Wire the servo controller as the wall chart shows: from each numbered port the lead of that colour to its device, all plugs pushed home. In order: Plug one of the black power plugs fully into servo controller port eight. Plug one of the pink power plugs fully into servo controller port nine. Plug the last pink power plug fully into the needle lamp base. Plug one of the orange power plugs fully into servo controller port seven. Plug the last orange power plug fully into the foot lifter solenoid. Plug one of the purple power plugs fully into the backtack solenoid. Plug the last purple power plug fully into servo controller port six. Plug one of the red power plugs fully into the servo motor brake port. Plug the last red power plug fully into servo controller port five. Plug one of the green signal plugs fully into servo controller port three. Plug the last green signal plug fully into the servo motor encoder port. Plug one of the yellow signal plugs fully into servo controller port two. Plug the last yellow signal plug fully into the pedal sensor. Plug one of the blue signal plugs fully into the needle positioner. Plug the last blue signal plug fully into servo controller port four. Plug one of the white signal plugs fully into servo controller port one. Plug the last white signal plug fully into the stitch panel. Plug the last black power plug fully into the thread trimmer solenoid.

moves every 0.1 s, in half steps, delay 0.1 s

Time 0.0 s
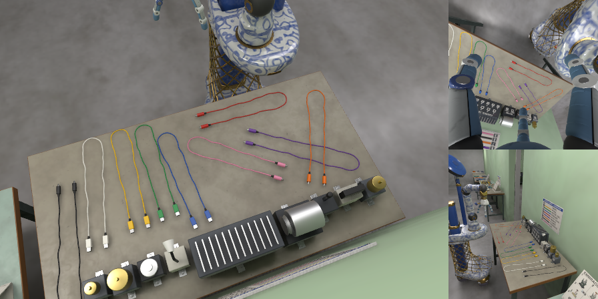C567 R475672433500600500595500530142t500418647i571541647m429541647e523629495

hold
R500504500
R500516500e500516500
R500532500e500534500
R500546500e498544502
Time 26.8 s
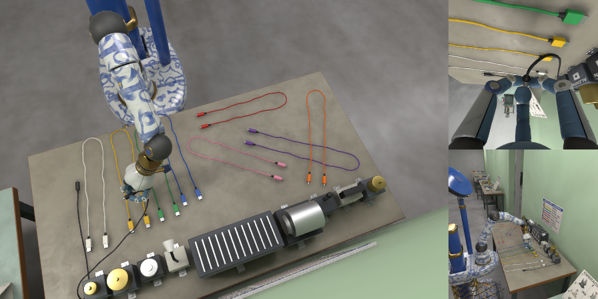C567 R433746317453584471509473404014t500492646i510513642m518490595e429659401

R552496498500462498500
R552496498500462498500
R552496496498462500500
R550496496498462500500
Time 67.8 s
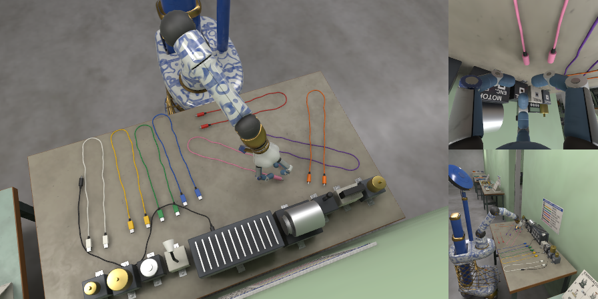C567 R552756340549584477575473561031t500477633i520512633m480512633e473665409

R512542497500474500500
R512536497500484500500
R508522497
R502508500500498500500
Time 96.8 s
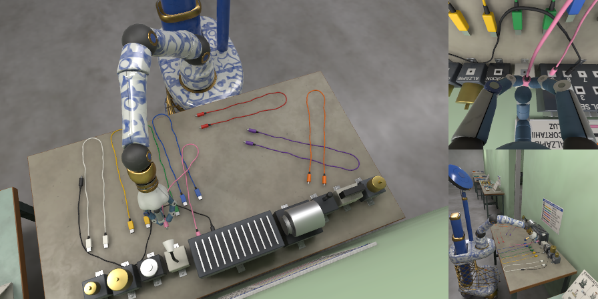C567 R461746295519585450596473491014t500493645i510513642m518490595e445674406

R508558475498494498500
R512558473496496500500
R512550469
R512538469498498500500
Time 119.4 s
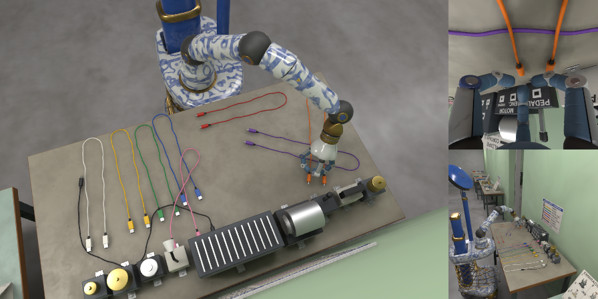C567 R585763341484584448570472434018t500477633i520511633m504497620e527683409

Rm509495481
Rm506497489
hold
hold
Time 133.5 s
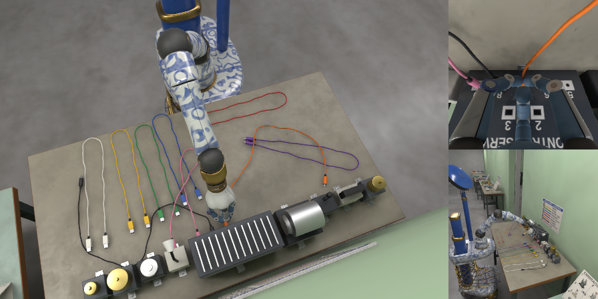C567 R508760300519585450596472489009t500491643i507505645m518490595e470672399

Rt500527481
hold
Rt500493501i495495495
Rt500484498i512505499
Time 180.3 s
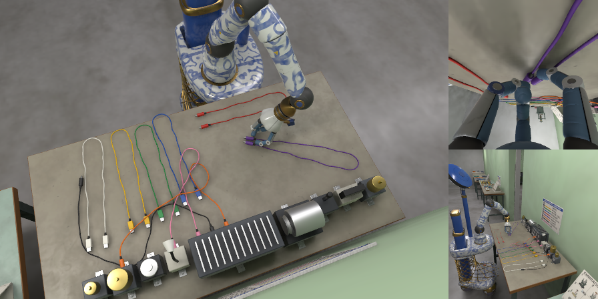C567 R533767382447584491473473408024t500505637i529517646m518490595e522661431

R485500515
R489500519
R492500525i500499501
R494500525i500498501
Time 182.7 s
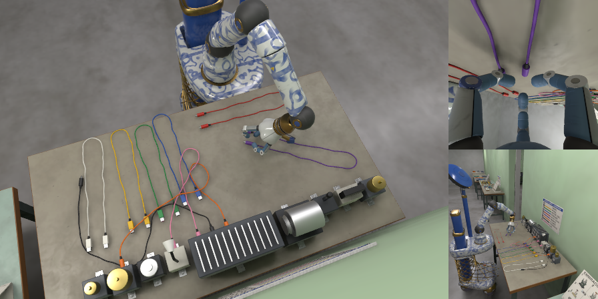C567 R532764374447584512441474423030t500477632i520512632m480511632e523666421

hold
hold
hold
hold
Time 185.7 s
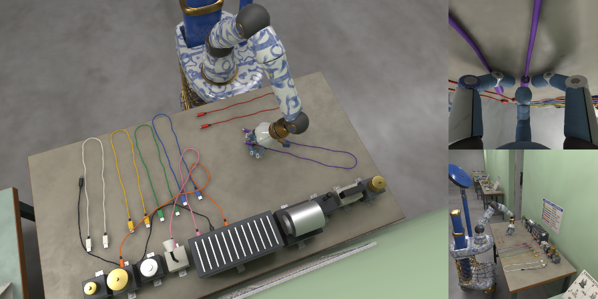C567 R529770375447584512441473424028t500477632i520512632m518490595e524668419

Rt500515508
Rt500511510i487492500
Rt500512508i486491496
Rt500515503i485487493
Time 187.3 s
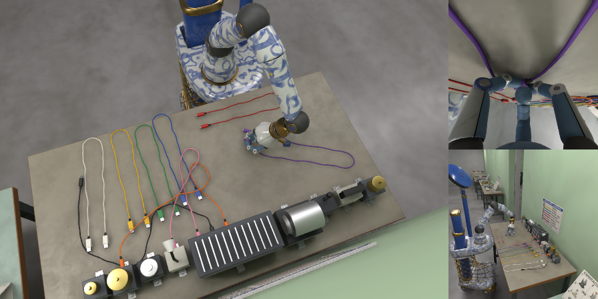C567 R529770375447584512441473424013t500488638i497511636m518490595e524667419

R498502500500500500500t500512491i498485492
Rt500510492
Rm500500501
hold
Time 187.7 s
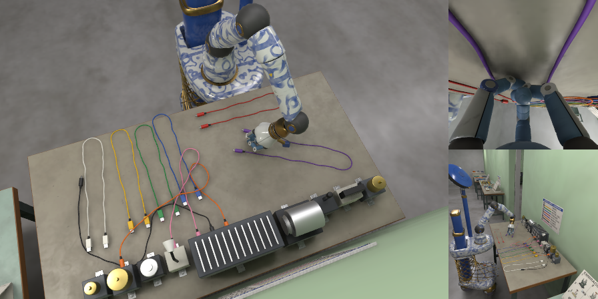C567 R529771375447584512441473424009t500496634i488494622m518490594e524668419

hold
Rt500497499i518510511m477514539
Rt500491499i523512511m475515535
Rt500486498i527514510m469518533
Rt500486497i522510502m473515519
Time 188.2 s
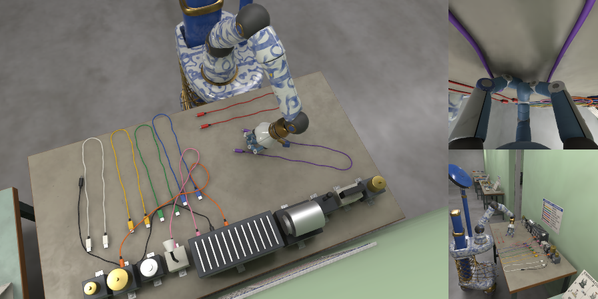C567 R529771375447584512441473424002t500491636i497503630m512494612e524668419

Rt500486498i512505499m480512510
Rt500489499m488507504
hold
hold
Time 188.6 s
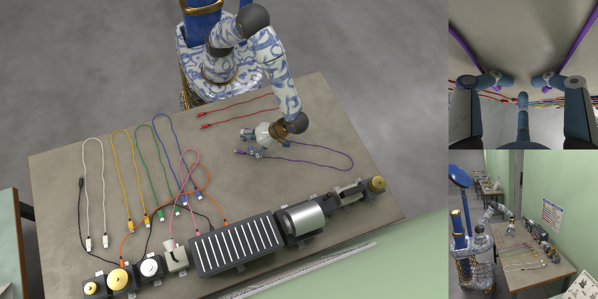C567 R529771375447584512441473424030t500474631i519512633m482510632e524667419

R504492498t500499500i490494494m511494494
R508482495t500509497i481488486m520488486
R510472495t500514494i479487483m522487482
R512468495t500502502i510505505m490506505
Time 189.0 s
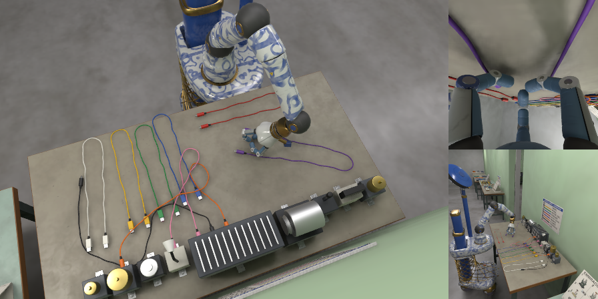C567 R530768374447584512441473424009t500478629i507504624m493503625e524667420

R508478497i513510509
hold
Rm494504503
hold
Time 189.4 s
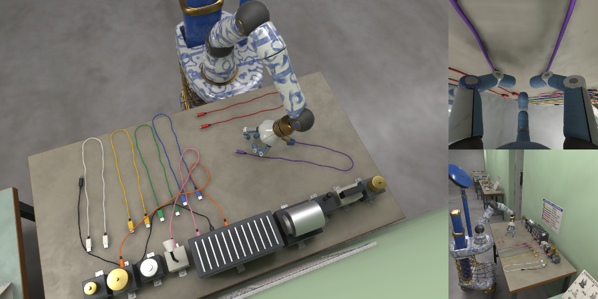C567 R532764374447584511441473424028t500477632i519511632m482511632e523666421

hold
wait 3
Rm511494503
Rm514492497
Rm518489484
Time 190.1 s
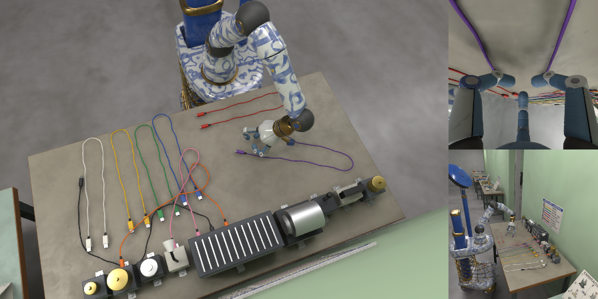C567 R532764374447584512441473424028t500477632i520512632m482510633e523666421

Rm518490483
Rm515491481
Rm513493481
Rm511494482
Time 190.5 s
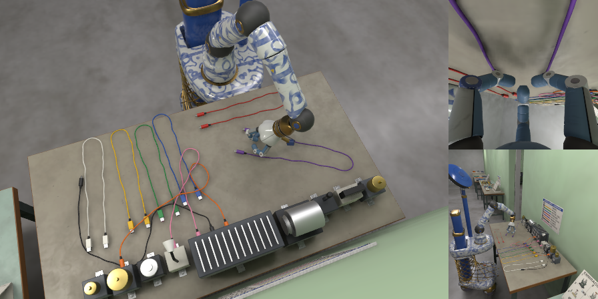C567 R532764374447584512441473424018t500477633i520512632m504497617e523666421

Rm510495485
hold
Rm503498495
hold
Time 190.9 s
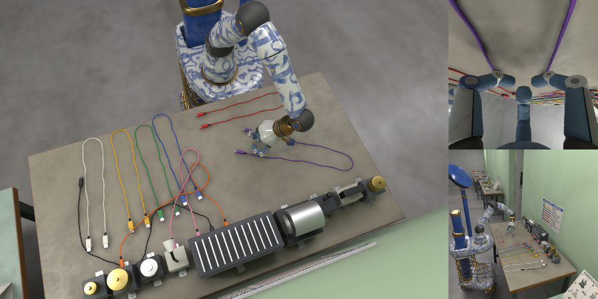C567 R532764374447584512441473424028t500477632i520512632m517491597e523666421

hold
R506478500
R512456497
R520442497
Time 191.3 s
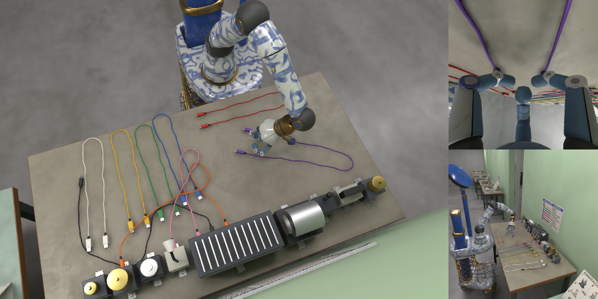C567 R532761373447584511441473424028t500477632i520512632m517490596e523666421

R522440496500500502500
R518452497
R510470497
R504486500
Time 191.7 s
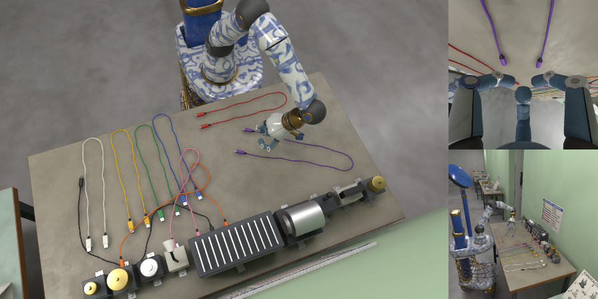C567 R536750373447584511441473424028t500477632i520512632m517490596e523665424

hold
hold
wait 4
R498500498
hold
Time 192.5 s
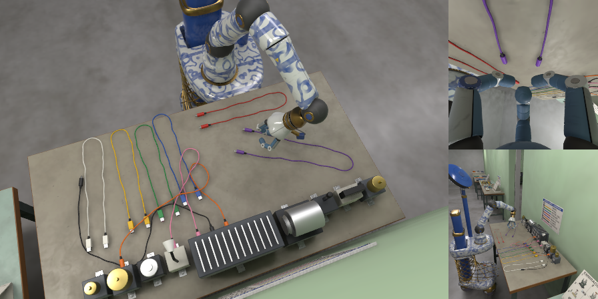C567 R537749373447584511441473424028t500477632i520512632m517490596e523664424

hold
hold
R492518523500498500500
R485538545500494500500
R480554560500492500500
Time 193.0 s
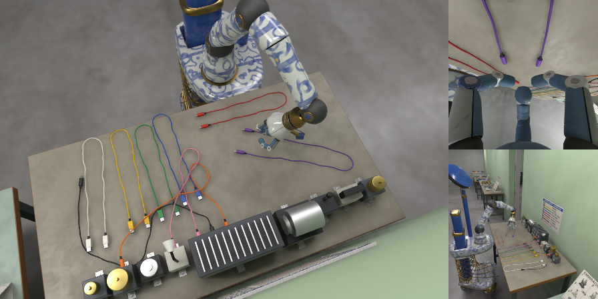C567 R536751374447584511441473424028t500477632i520512632m517490596e523664425

R481560562500492500500
R484548547500494500500
R490528527500496498500
R497512510
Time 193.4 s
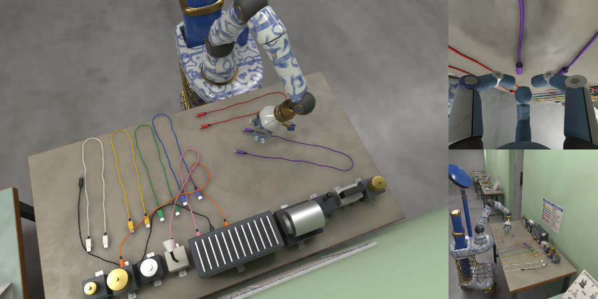C567 R532762386445583508446472421028t500477632i520512632m517490596e522661430

hold
R500500500
R498500500
hold
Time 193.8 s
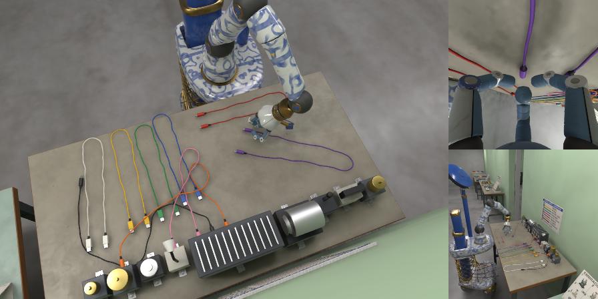C567 R531764387446584508446473420028t500477632i520512632m517490596e522661430

hold
hold
R492506503
R486514505500502500500
R486520503
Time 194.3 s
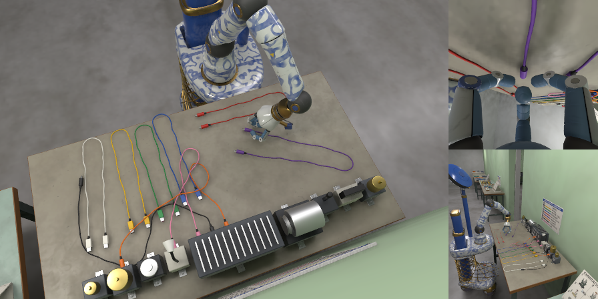C567 R530765388446584508446473420028t500477632i520512632m517490596e521661430

R490524503
R494524502
R498520500
hold
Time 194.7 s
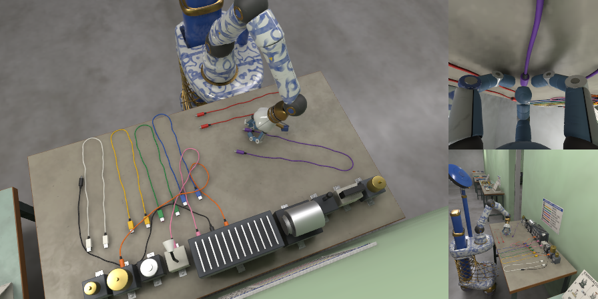C567 R528770388446584508445473421028t500477632i520512632m517490596e522662429

hold
R500502500
hold
Rt500501505i490494503
Rt500516507i489493503
Ri492494502
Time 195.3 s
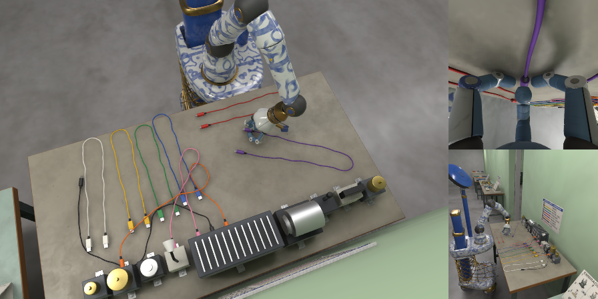C567 R528770388446584508445473421026t500478632i517511633m517490596e522662428

Ri495496500
Rt500503502i494492497
hold
Ri493491495
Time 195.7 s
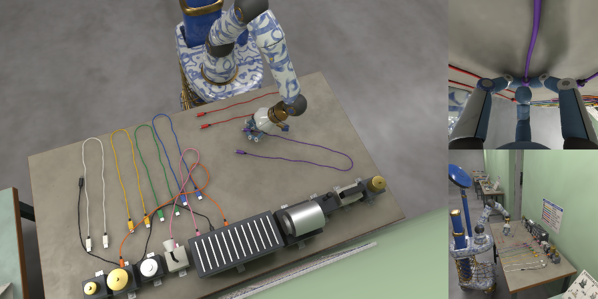C567 R529770388446584508445473421015t500491639i513511638m517490596e522662428

hold
hold
hold
Rt500514499i487489497
Rt500515499i487488496
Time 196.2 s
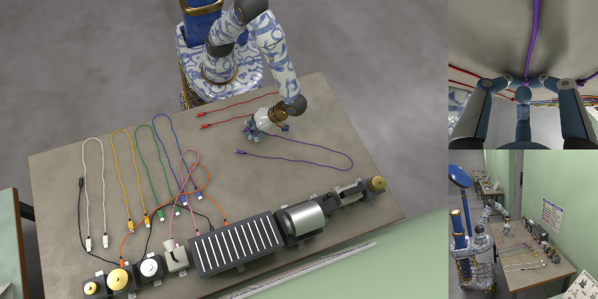C567 R529770388446584508445473421015t500490639i512511638m517490596e522662428

Ri487487494
Rt500510497i487482491
Rt500510496i488483492
hold
hold
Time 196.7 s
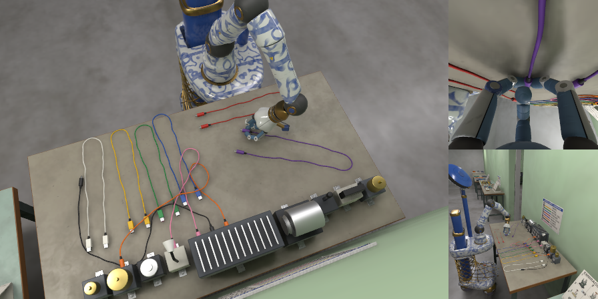C567 R529770388446584508446473421013t500496643i511516642m517490596e522662429

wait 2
R498500496
R504488496
R518474495
R532460494t500512493i490484492
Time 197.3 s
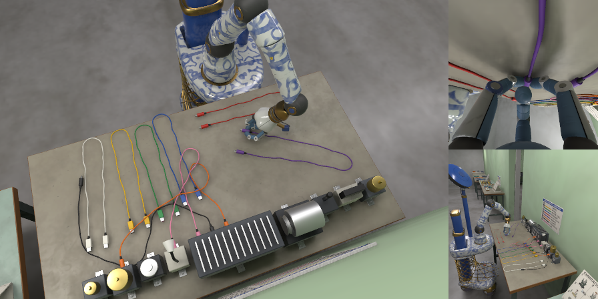C567 R529769388446584508445473421013t500494645i509515642m517490596e522662429

R521452486500490500500
R500448478500480500500i491485493
R486454471500472502500
R483464465500466502500
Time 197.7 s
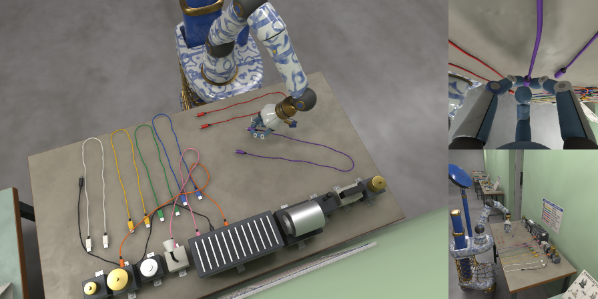C567 R533759385446584504451473417013t500494645i509515642m517490596e521660432

R485474461500464502500t500513492
R483478461500464500500
R483482461500464500500
R483484463500464500500
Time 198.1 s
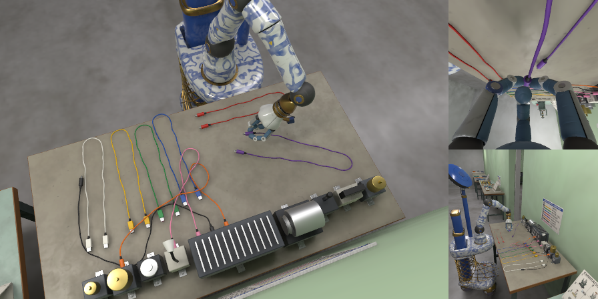C567 R529753376447584491474473407013t500494645i509515642m517490596e517658436

R485488463500464500500
R485488461498462500500
R483488461498464500500
R483488463500464500500
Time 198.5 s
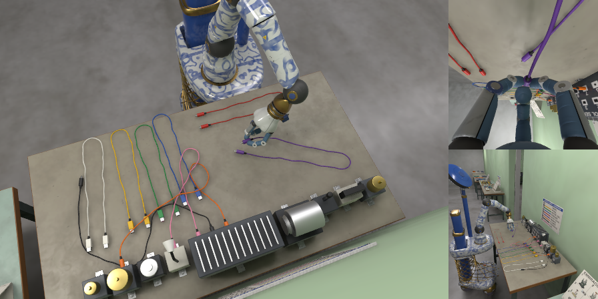C567 R526750368451584477499473404013t500494645i509515642m517490596e514656439

R485490463500464500500
R485490461498464500500
R485492461498464500500
R485492463500464500500
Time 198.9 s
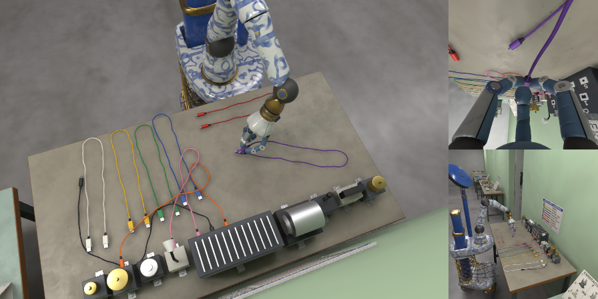C567 R523748359459584465525473407013t500494645i509515642m517490596e511655442

R485492461500464500500
R485492461498464500500
R485494461498464500500
R487496461500464500500
